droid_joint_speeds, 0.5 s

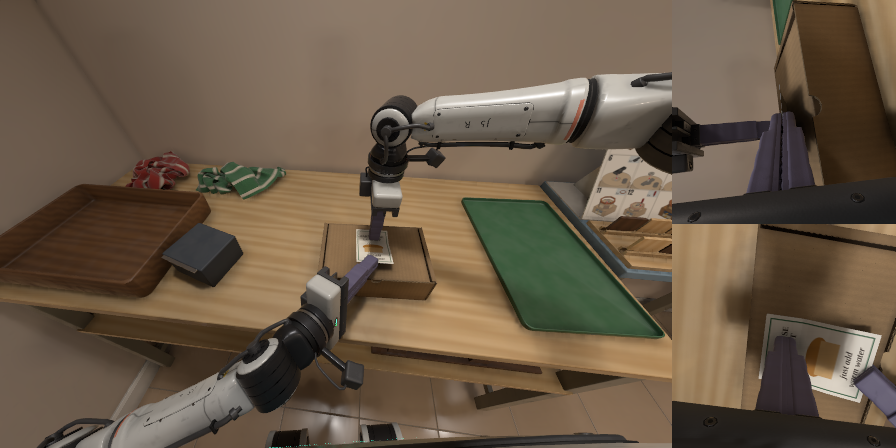R joints 106 25 -111 89 -75 77 -24, 495 -113 93, 0 0 -100, -99 12 0, 0. L joints 15 23 -65 129 -22 -49 -37, 406 -87 103, 74 -63 -22, -26 3 -97, 0. Torso joints 319. Base. Head -3 46. Camera 149 -4 489, 69 -4 -72, -5 -100 0

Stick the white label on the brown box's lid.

[0.00, 0.00, 0.00, 0.00, 0.00, 0.00, 0.00, 1.00, -0.05, 0.11, 0.01, 0.11, -0.01, 0.02, 0.01, 0.89, 0.000, 0.000, 0.000, 0.000, 0.00, 0.00]
